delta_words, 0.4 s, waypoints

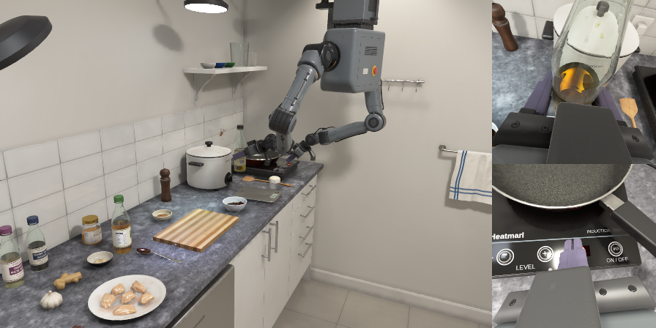R 268 613 2236, -59 71 39, 37 -20 91, 2. L -29 497 1889, -79 43 44, 49 0 87, 60. Base. Camera 708, 0 28 96, 100 -1 0

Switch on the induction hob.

R left 25 down 9 near 41 tipnear 12 ccw 3 open 4 L up 1 tipaway 0 close 10 B500500500
